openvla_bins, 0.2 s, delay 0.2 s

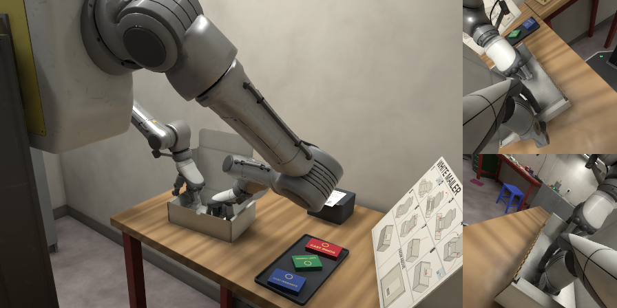R -35 233 1164, -4 94 35, -87 -20 45, 4, tips 17 35 118, 19 62 120, 7 48 68, -11 47 61. L -160 160 1239, -31 82 49, -80 -50 32, 8, tips 17 -34 122, 19 -68 121, 7 -48 70, -11 -45 63. Base. Camera 618, 1 -94 -34

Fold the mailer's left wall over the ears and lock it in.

128 128 128 128 128 128 9 128 128 128 128 128 128 128 128 128 128 128 128 128 128 128 123 131 121 1 128 127 128 129 130 127 128 128 128 128 128 128 128 128 128
